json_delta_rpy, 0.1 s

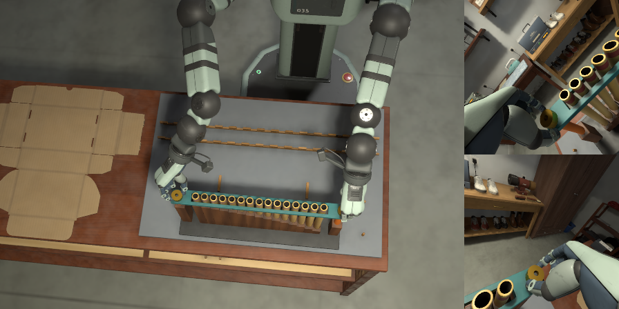R 695 -325 254, 35 21 -91, 50 -86 0, 12, tips 12 22 104, 13 56 105, 6 38 53, -8 36 47. L 696 96 256, 1 -2 -100, -100 -3 -1, 21, tips 13 -16 104, 13 -62 105, 5 -37 61, -8 -34 54. Base. Camera 1066 -74 1664, -33 -8 -94, -10 99 -5

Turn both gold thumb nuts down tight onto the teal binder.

{"right": {"grip": 0.00, "thumb": {"thumb_x": -0.2, "thumb_y": -0.9, "thumb_z": 0.0}}, "left": {"position": {"x": -0.1, "y": -0.6, "z": -0.5}, "rotation": {"roll": -3.7, "pitch": -0.8, "yaw": 8.2}}}
